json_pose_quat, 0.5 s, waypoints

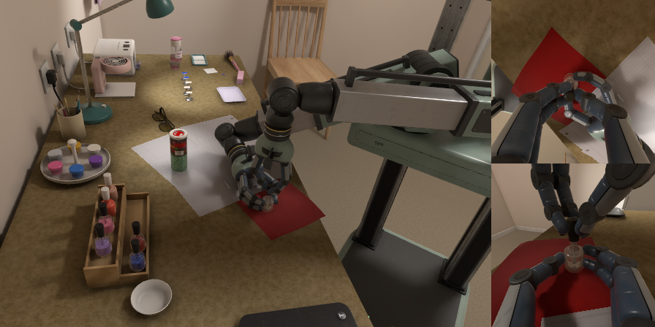R 441 -378 22, 46 86 -23, 89 -46 3, 24, tips 0 -19 145, 12 22 146, -12 21 146. L 447 -377 77, 0 -1 -100, 26 -97 1, 2, tips 0 9 145, 12 -10 146, -12 -12 147. Camera 1099 -67 656, -70 -41 -58, -55 83 8
{"right": {"position": [0.441, -0.378, 0.022], "rotation": [0.311, -0.664, -0.416, -0.538], "gripper": 0.024, "thumb": [0.000, -0.019, 0.145], "index": [0.012, 0.022, 0.146], "middle": [-0.012, 0.021, 0.146]}, "left": {"position": [0.447, -0.377, 0.077], "rotation": [0.003, 0.991, 0.131, -0.001], "gripper": 0.002, "thumb": [0.000, 0.009, 0.145], "index": [0.012, -0.010, 0.146], "middle": [-0.012, -0.012, 0.147]}}

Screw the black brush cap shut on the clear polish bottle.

{"right": {"position": [0.441, -0.379, 0.021], "rotation": [0.311, -0.665, -0.415, -0.537], "gripper": 0.009, "thumb": [0.000, 0.007, 0.133], "index": [0.012, 0.000, 0.139], "middle": [-0.012, 0.002, 0.139]}, "left": {"position": [0.443, -0.376, 0.074], "rotation": [0.004, 0.910, -0.414, 0.001], "gripper": 0.001, "thumb": [0.000, -0.020, 0.127], "index": [0.012, 0.012, 0.135], "middle": [-0.012, 0.012, 0.135]}}
